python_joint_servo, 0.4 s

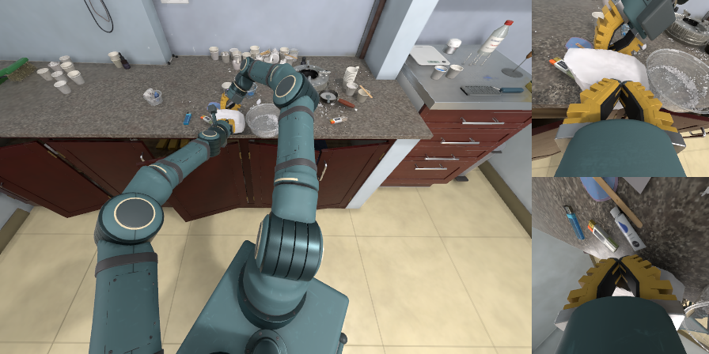R joints 68 55 43 52 -11 67 -172, 549 -624 65, 45 43 -79, -67 -43 -61, 0. L joints -38 93 37 52 28 -10 99, 482 -541 75, 32 -87 -36, -93 -36 3, 0. Torso joints 25. Camera 44 -63 611, 27 -50 -82, -88 -48 0
right.servo_j([1.194, 0.960, 0.753, 0.904, -0.189, 1.173, -2.995])
right.gripper.move(0.000)
left.servo_j([-0.656, 1.630, 0.649, 0.915, 0.488, -0.167, 1.734])
left.gripper.move(0.000)
torso.move(0.025)

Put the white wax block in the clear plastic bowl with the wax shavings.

right.servo_j([1.194, 0.936, 0.760, 0.931, -0.175, 1.190, -2.970])
left.servo_j([-0.680, 1.625, 0.632, 0.869, 0.507, -0.123, 1.734])
